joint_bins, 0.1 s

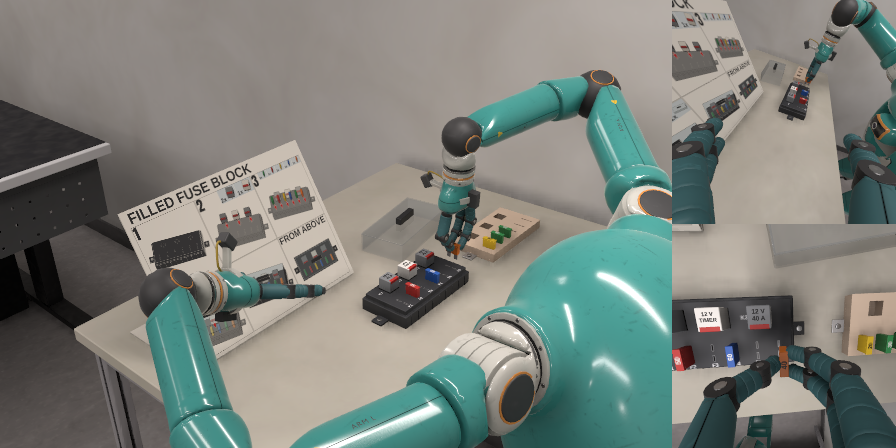R joints 136 75 -91 124 -74 85 -19, 432 -173 91, 8 -7 -99, 7 -99 7, 3, tips 0 -11 145, 12 10 146, -12 9 146. L joints 18 91 27 107 147 -69 45, 440 270 195, 18 -88 -44, -94 -29 19, 126, tips 0 75 145, 12 -74 147, -12 -74 147. Torso joints 371. Base. Camera -332 859 814, 64 -60 -47, -70 -72 -4

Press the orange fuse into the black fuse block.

127 126 127 128 126 127 129 0 128 128 128 128 128 128 128 128 128 128 128 128 128 128 128 128 255 128 128 128 128 128 128 128 128 128 128 128 128 128
